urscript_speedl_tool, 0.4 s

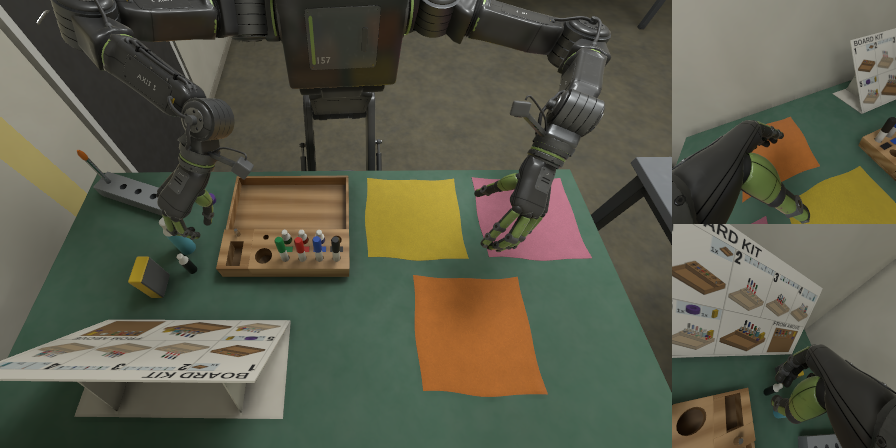R -287 567 339, -5 100 -1, -66 -4 -75, 18, tips 15 30 124, 24 63 125, 7 64 125, -10 40 66, -22 39 60. L 278 556 346, -46 89 3, 8 0 100, 96, tips 15 12 123, 21 -106 124, 4 -106 125, -13 -107 122, -28 -104 102. Base. Camera 760, -2 86 51, 100 2 0

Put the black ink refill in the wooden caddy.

speedl(in_tool([-0.078, 0.093, 0.015, -0.02, 0.03, -0.59]), a=5) # right
rq_move(207) # right
set_thumb([0.000, 0.000, 0.000]) # right
set_index([0.000, 0.000, 0.000]) # right
set_middle([0.000, 0.000, 0.000]) # right
set_ring([0.000, 0.000, 0.000]) # right
set_little([0.000, 0.000, 0.000]) # right
speedl(in_tool([0.002, 0.000, 0.000, 0.00, 0.00, 0.00]), a=5) # left
rq_move(0) # left
set_thumb([0.000, 0.000, 0.000]) # left
set_index([0.000, 0.000, 0.000]) # left
set_middle([0.000, 0.000, 0.000]) # left
set_ring([0.000, 0.000, 0.000]) # left
set_little([0.000, 0.000, 0.000]) # left
set_base([0.000, 0.000, 0.000])
